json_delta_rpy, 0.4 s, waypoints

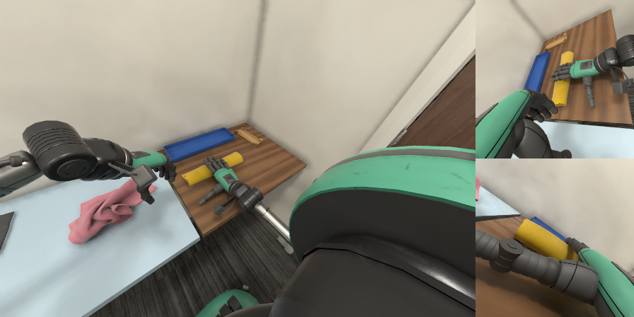R 478 -298 770, 55 0 -84, 83 -10 55, 96, tips 122 1 31, 27 144 96, 4 153 102, -17 145 97, -38 126 81. L 421 -94 959, 0 1 -100, -51 86 1, 60, tips 15 -9 124, 21 -84 126, 4 -84 125, -12 -84 122, -28 -87 109. Base. Head -41 37. Camera 119 -57 1303, 52 -53 -67, -65 -75 8

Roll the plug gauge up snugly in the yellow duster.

{"right": {"position": {"x": 60.5, "y": -4.9, "z": -1.6}, "rotation": {"roll": 0.4, "pitch": 1.0, "yaw": 0.1}, "thumb": {"thumb_x": 0.5, "thumb_y": 0.3, "thumb_z": 0.3}, "index": {"index_x": 0.0, "index_y": -0.1, "index_z": 0.2}, "middle": {"middle_x": 0.0, "middle_y": -0.6, "middle_z": 0.4}, "ring": {"ring_x": -0.2, "ring_y": -0.5, "ring_z": 0.2}, "little": {"little_x": -0.3, "little_y": -2.8, "little_z": 3.5}}, "left": {"position": {"x": 0.5, "y": -0.4, "z": -0.3}, "rotation": {"roll": 0.0, "pitch": 0.1, "yaw": 0.0}, "thumb": {"thumb_x": 0.1, "thumb_y": 0.2, "thumb_z": 0.0}, "index": {"index_x": 0.0, "index_y": -0.2, "index_z": 0.0}, "middle": {"middle_x": 0.0, "middle_y": -0.4, "middle_z": 0.0}, "ring": {"ring_x": 0.0, "ring_y": -0.2, "ring_z": 0.0}, "little": {"little_x": 0.0, "little_y": 0.1, "little_z": 0.0}}, "base": {"forward": -0.4, "left": -0.2, "turn_left": 0.0}}
